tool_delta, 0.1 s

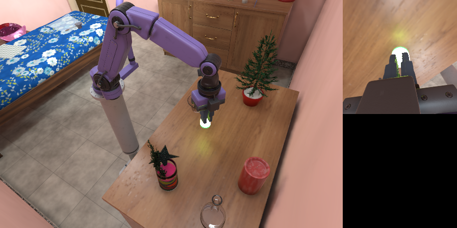R 84 547 474, 0 100 0, -94 0 -34, 10. Camera 654, -5 74 67, 100 7 0

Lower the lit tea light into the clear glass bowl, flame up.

R451487499500500514497
